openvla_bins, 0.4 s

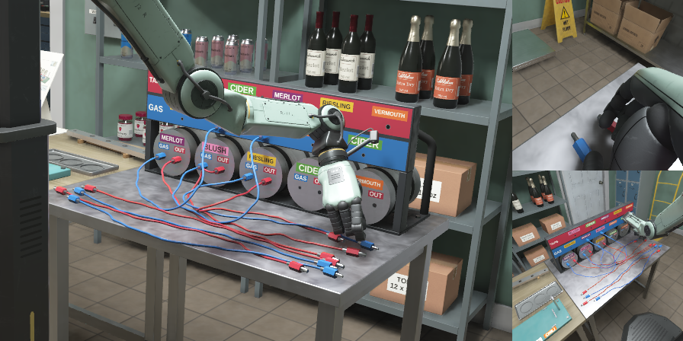R 228 139 1598, 32 91 27, -15 33 -93, 20, tips 22 29 129, 22 84 131, 8 53 90, -13 49 80. Base. Camera 558, 7 -96 -25

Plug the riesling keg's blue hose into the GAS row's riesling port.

132 125 138 125 128 126 44 128 128 128 128 128 128 128 128 128 128 128 128 128 128 128
